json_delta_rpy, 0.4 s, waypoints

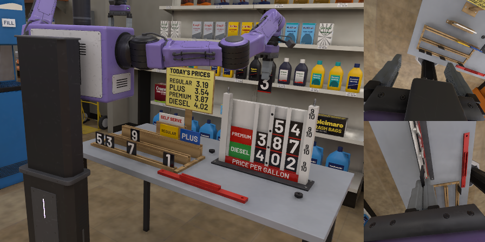R 434 -583 411, 0 1 -100, -98 18 0, 5. L 530 179 564, 0 0 -100, 0 -100 0, 94. Base. Camera -872 -810 558, 88 39 -26, 42 -91 4

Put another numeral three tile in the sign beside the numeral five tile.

{"right": {"position": {"x": 1.3, "y": -12.9, "z": -35.2}, "rotation": {"roll": -0.5, "pitch": -0.2, "yaw": -0.1}}, "left": {"position": {"x": -0.1, "y": 0.5, "z": -0.1}}}
